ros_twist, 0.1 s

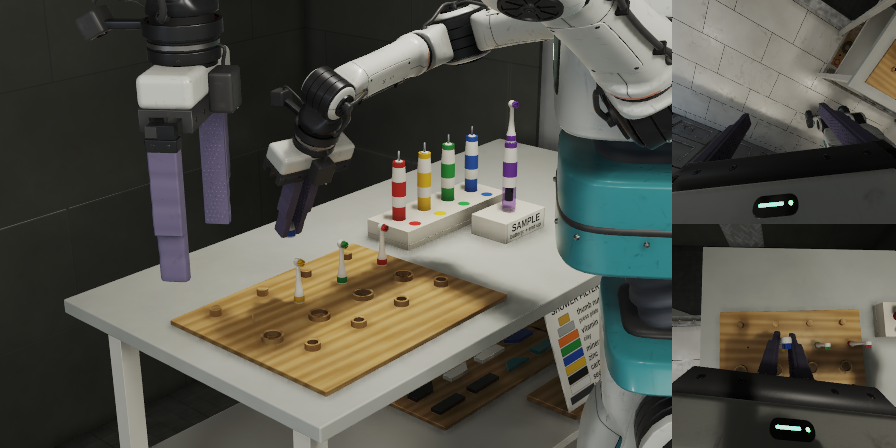R 538 -260 138, 31 -29 -90, -69 -72 -1, 15. L 471 422 392, 0 0 -100, 0 -100 0, 128. Base. Camera 178 1340 769, 16 -92 -36, -99 -17 -2

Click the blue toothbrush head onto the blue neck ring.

right_twist: {linear: {x: -0.113, y: -0.213, z: 0.038}, angular: {x: 0.00, y: 0.00, z: 0.00}}
right_gripper: {position: 0.000}
left_twist: {linear: {x: 0.000, y: 0.000, z: 0.000}, angular: {x: 0.00, y: 0.00, z: 0.00}}
left_gripper: {position: 0.128}
cmd_vel: {linear: {x: 0.000, y: 0.000}, angular: {z: 0.00}}
